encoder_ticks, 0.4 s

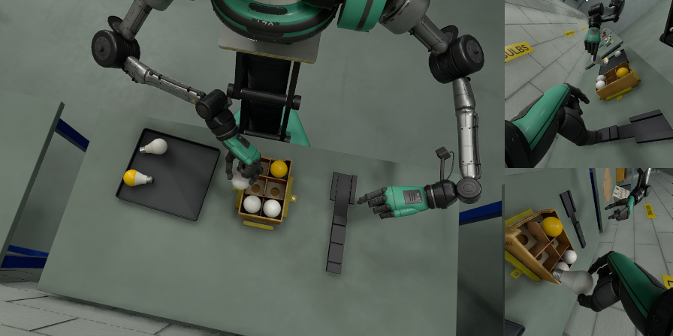R joints 38 40 -63 125 28 -56 -27, 422 1 1050, 67 -6 -74, 4 100 -5, 28, tips 15 18 124, 15 76 125, 6 45 63, -10 42 56, -22 42 51. L joints 8 61 -6 81 121 -80 -88, 413 362 1033, 11 -36 -93, -23 90 -38, 43, tips 15 -7 124, 15 -86 126, 7 -44 74, -10 -40 66, -21 -39 59. Torso joints 418. Base. Camera 651 85 1941, -28 -6 -96, -20 98 -1
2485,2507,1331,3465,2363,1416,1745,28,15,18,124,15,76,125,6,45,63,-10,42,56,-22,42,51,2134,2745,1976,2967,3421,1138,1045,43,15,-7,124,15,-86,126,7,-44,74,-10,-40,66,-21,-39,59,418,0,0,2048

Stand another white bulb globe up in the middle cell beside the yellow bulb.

2413,2387,1253,3453,2032,1448,1796,13,15,29,123,16,64,123,6,45,62,-11,42,56,-21,41,51,2135,2744,1976,2966,3420,1138,1045,43,15,-7,124,14,-87,126,7,-44,74,-10,-40,66,-22,-39,59,418,0,0,2048
